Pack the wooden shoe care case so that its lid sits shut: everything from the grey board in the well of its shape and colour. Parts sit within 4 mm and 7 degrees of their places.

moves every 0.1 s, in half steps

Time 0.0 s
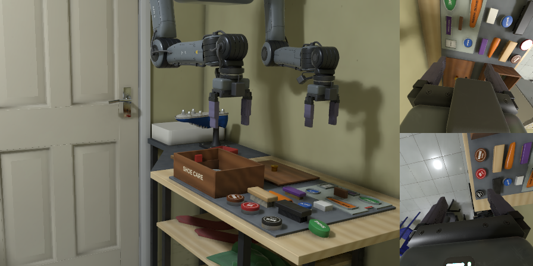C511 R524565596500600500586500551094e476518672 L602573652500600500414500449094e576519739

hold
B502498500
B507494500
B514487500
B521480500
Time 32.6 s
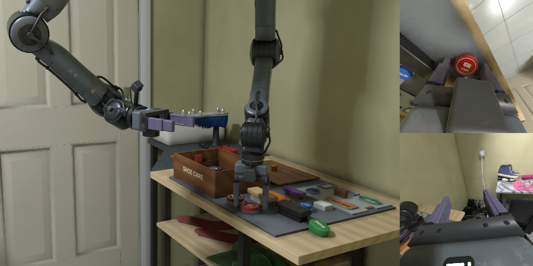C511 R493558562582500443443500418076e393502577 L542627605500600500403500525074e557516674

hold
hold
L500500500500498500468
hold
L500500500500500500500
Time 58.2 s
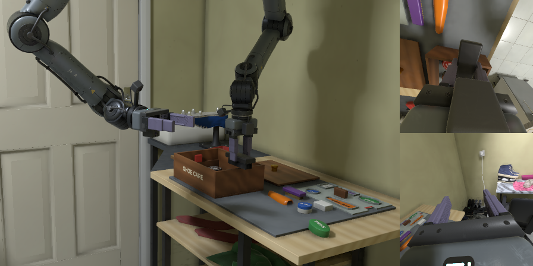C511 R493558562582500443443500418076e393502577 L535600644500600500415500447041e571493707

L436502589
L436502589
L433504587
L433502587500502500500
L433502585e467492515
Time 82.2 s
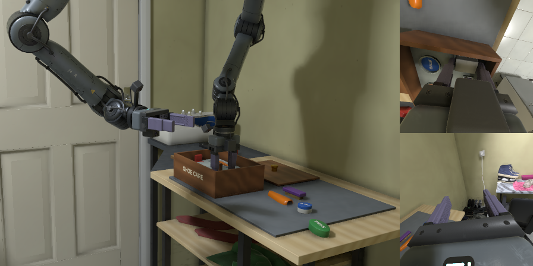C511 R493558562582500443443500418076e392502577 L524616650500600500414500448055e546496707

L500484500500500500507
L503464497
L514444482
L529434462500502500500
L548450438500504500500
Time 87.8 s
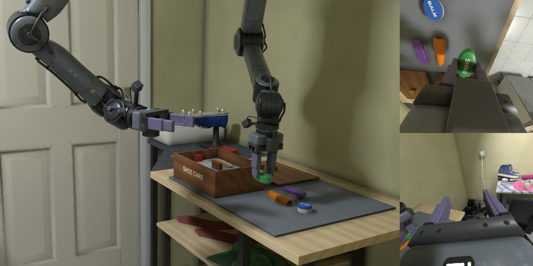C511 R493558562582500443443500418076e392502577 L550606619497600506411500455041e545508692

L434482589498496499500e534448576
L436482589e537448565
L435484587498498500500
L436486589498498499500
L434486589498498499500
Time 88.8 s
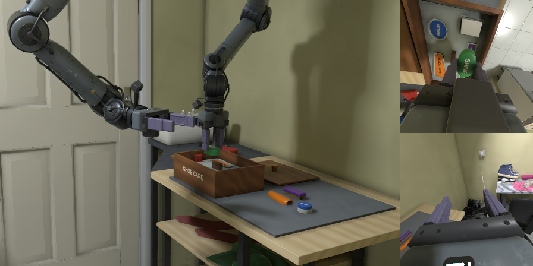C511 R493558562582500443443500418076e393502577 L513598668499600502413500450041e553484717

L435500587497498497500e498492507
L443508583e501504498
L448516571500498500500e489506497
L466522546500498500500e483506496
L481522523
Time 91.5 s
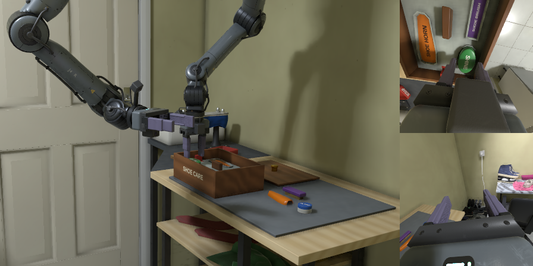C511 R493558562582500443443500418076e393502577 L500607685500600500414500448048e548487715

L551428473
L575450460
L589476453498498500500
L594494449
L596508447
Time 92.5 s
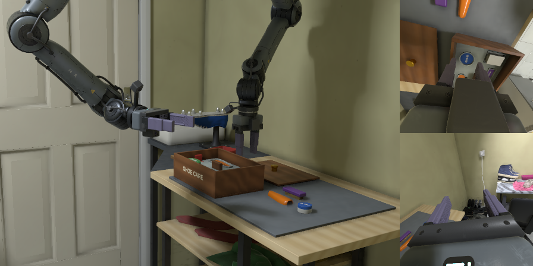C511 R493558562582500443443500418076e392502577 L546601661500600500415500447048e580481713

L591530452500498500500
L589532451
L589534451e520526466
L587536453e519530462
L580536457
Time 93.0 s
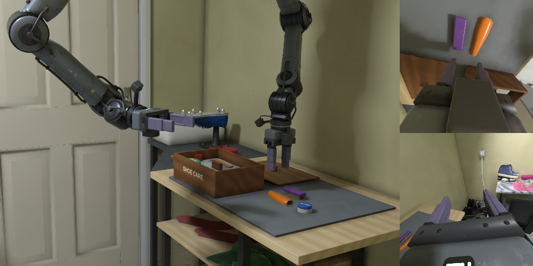C511 R493558562582500443443500418076e393502577 L572611648500600499416500446048e586487705

L565538465500498500500
L542534477
L518526489
L505514497
L500506500
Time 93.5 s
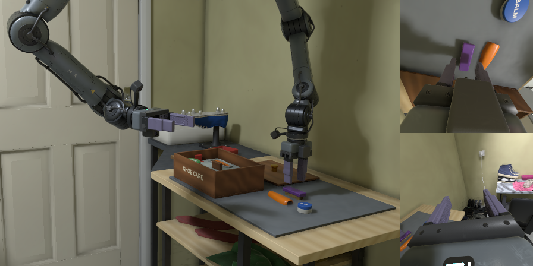C511 R493558562582500443443500418076e392502577 L582618643500600500416500445048e586493698

hold
hold
L500512502500502500500
L500526502
L500534500
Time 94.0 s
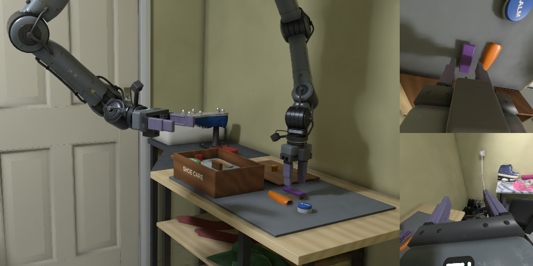C511 R493558562582500443443500418076e392502577 L582621643500600499416500446048e585495697

L500536500
L500528500
L500514500
L500506502
hold
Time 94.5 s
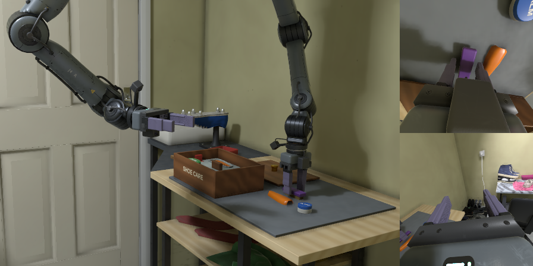C511 R493558562582500443443500418076e392502577 L582628643500600500416500446048e583499694

L500500500
L500500500500500500468
hold
L500500500
hold
hold
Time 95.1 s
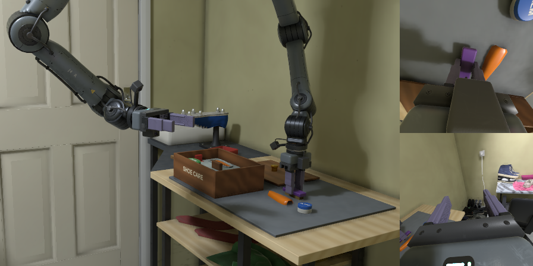C511 R493558562582500443443500418076e392502577 L582628643500600500416500446029e583499694

hold
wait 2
L500484500
L500466500
L499440502
L489418505
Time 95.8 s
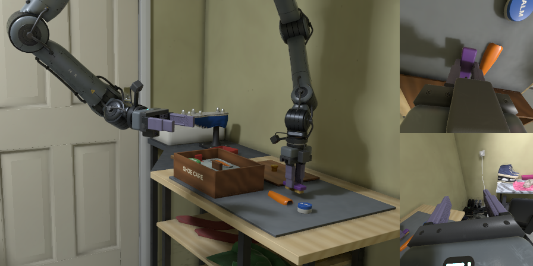C511 R493558562582500443443500418076e392502577 L582620643500600499416500446029e585494698

L472412511
L453420516500502500500e521448534
L431438522e509460529
L414458528e492476525
L405478531
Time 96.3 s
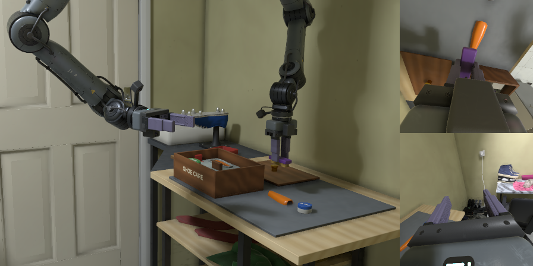C511 R493558562582500443443500418076e393502577 L567601648500600500415500447029e588482708

L403490531500502500500
L403500531
L403504533
L405506532
L405508531
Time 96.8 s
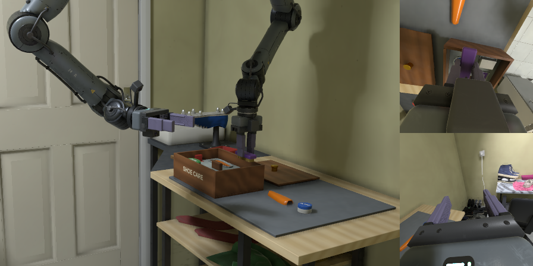C511 R493558562582500443443500418076e393502577 L540601656500600500415500447029e577485711

L405510531500502500500
L407508530
L414506528
L424504526
L447502518e468514496
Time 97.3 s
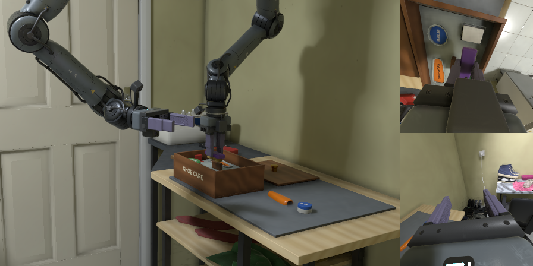C511 R493558562582500443443500418076e393502577 L515603664500600500414500448029e562491711

L468500510
L488500503
hold
hold
hold
L500500500
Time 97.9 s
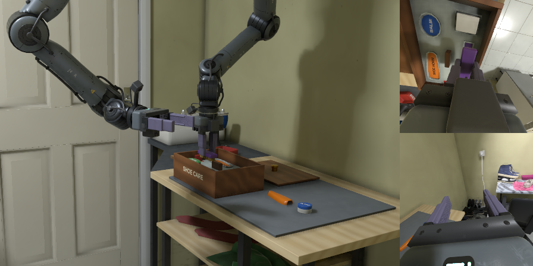C511 R493558562582500443443500418076e392502577 L511603665500600500414500448029e559492711

L500506500
L499518502
L500532500
L500542500
L500542500
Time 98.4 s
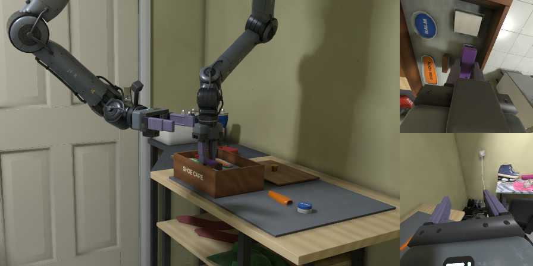C511 R493558562582500443443500418076e392502577 L510610665500600500414500448029e557494709

L498534500
L500522500
L500512500
L500506502500502500510
L500502502500502500506
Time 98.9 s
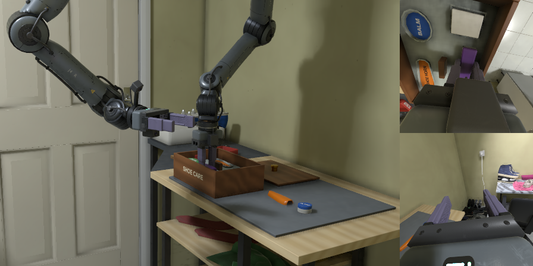C511 R493558562582500443443500418076e392502577 L510615665500600500414500449029e555496707

hold
hold
hold
hold
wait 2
L500484500500500500525
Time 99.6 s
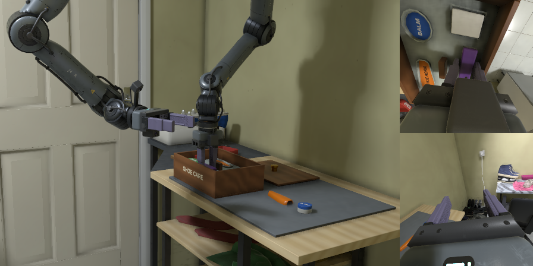C511 R493558562582500443443500418076e392502577 L510615665500600500414500449035e555496707

L505466497
L528456480
L553456458
L572474440
L580494432e546500486
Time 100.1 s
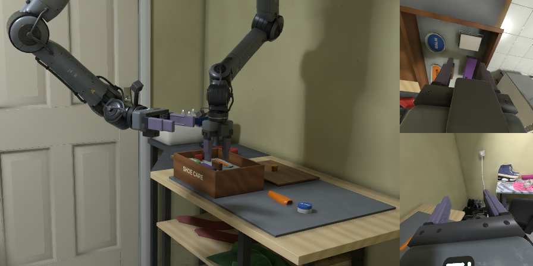C511 R493558562582500443443500418076e392502577 L521605658500600500414500449060e564493709

L583508429
L584516433
L580520434
L580522434
L582524432
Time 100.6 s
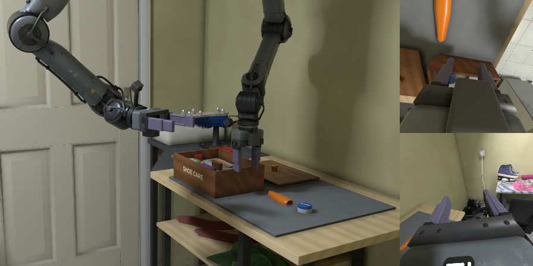C511 R493558562582500443443500418076e393502577 L544609639500600500414500449060e570496704

L580526434
L580524434
L580524434
L580522434
L580518434
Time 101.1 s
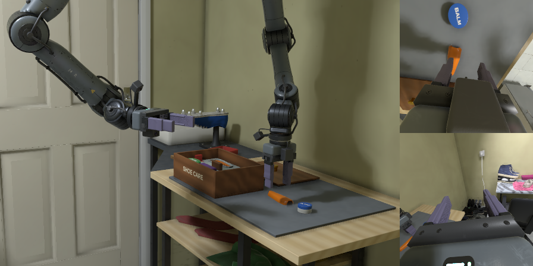C511 R493558562582500443443500418076e393502577 L567616621500600500414500449060e569506691

L577514437
L566508444e519522444
L547504459
L531502476
L512500491
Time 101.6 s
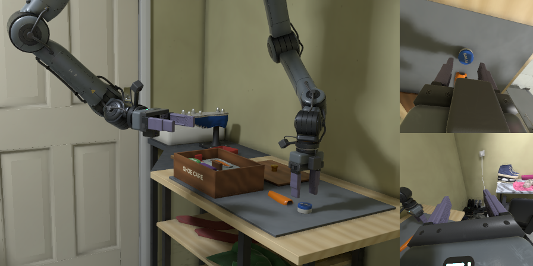C511 R493558562582500443443500418076e393502577 L583619608500600500414500449060e573511679

hold
hold
hold
L500514500
L502528500
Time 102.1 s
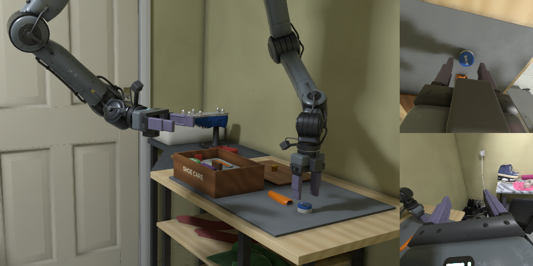C511 R493558562582500443443500418076e393502577 L584621608500600500414500449060e573511678

L500536500
L500538500
L500528500
L500516498
L500506500
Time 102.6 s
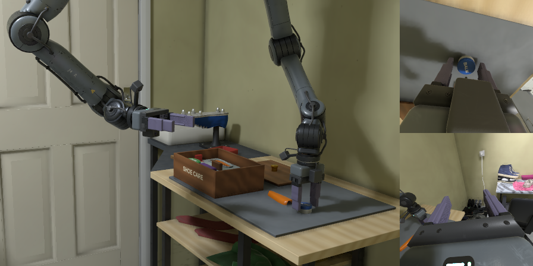C511 R493558562582500443443500418076e393502577 L584628608500600500414500449060e573513673

hold
L499500502500500500468
hold
L500500500
hold
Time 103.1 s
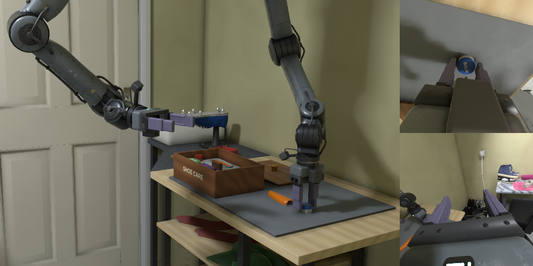C511 R493558562582500443443500418076e393502577 L583628608500600500414500449042e573513673

hold
hold
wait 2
L494488508
L485474520
L469466547
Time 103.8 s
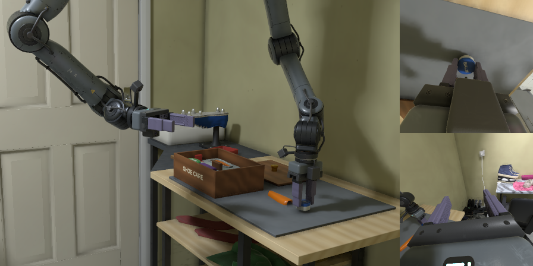C511 R493558562582500443443500418076e393502577 L582625610500600500414500449040e573512677

L453462568
L442462581
L440464581
L440464581
L441464583e509448566
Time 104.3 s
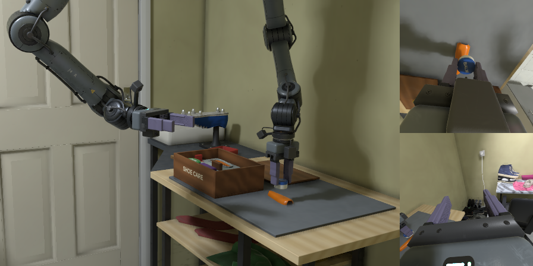C511 R493558562582500443443500418076e393502577 L566615631500600500414500449040e570500698

L439466584e513446559
L439466584
L439468584
L441472583
L442478581
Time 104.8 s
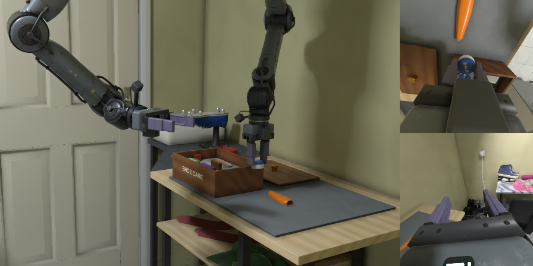C511 R494558562582500443443500418076e392502577 L550605652501600498414500449040e573486713

L439486584
L460492554
L478498528
L489500513
hold
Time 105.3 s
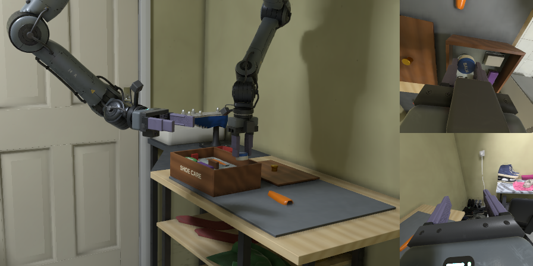C511 R493558562582500443443500418076e393502577 L540603666500600500414500449040e570481717

hold
hold
hold
L490506519510500506500
L484514535519500510500
L488530526514500507500
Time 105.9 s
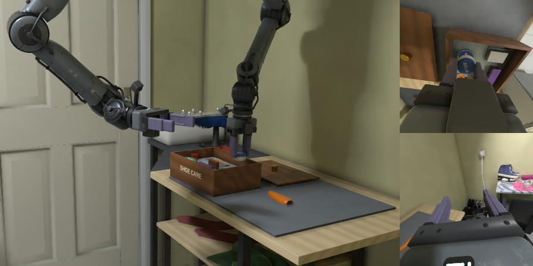C511 R493558562582500443443500418076e393502577 L538605670496600507414500449040e570481717

L496544509
L500544500
L500536500
L500524500
L500512500500500500510
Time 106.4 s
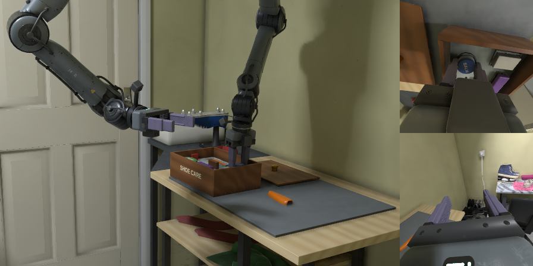C511 R493558562582500443443500418076e393502577 L537615671495600509414500449040e566487713

L500504500500500500507
hold
hold
hold
hold
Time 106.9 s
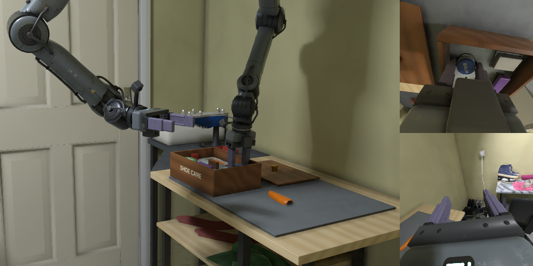C511 R493558562582500443443500418076e393502577 L537615671495600509414500449047e565488713

hold
hold
L500486500
L501468498
L512446489498500499500e533468514
L523434476496502499506
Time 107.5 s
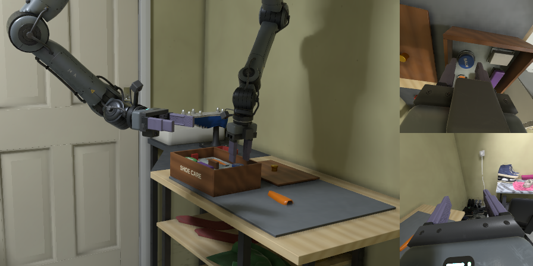C511 R493558562582500443443500418076e393502577 L539606669496600507414500449047e569484715

L542454454496504499500
L559488431495504497500
L566512419495504497500
L565524424495504497500
L566532427495504497500
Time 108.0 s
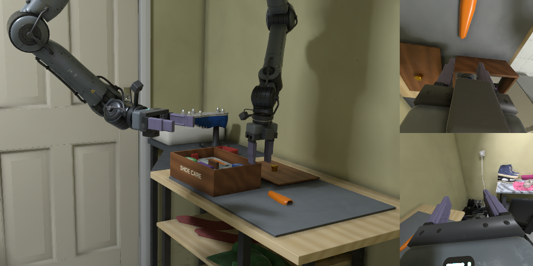C511 R493558562582500443443500418076e393502577 L556606651499600503412500453053e574486711

L562538428496504499500
L554544437496504499500
L543546450495502497500
L526538471498502499500
L510528489
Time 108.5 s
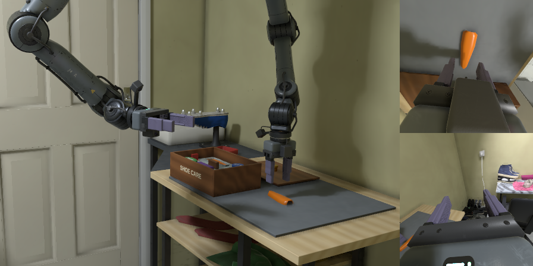C511 R493558562582500443443500418076e393502577 L567618637500600500411500455053e574497700

L501514498
hold
L500500500
hold
L500502502
L502510501500502500500
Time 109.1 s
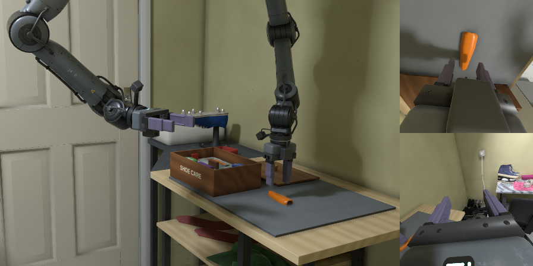C511 R493558562582500443443500418076e393502577 L567619637500600500411500455053e574499699

L502522501500504500500
L502538501
L502548500
L500542500
L500530500
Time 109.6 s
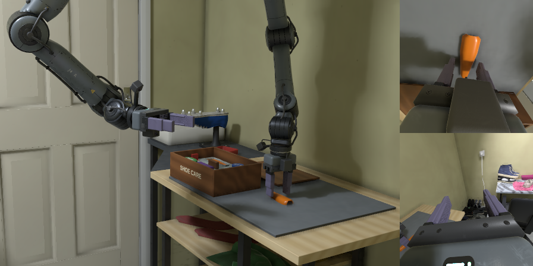C511 R493558562582500443443500418076e393502577 L568629638500600500410500457053e572503694

L500516500
L500506500
hold
hold
L500500500500500500497
hold
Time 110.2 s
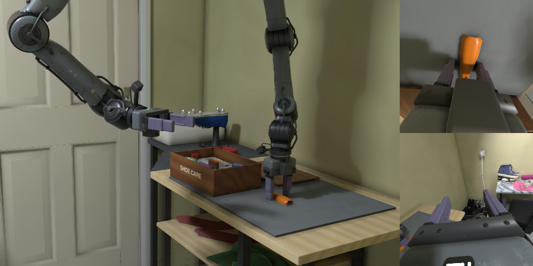C511 R493558562582500443443500418076e393502577 L568631638500600500410500457053e571504692

hold
hold
L498500500500500500497
hold
L500500500500500500497
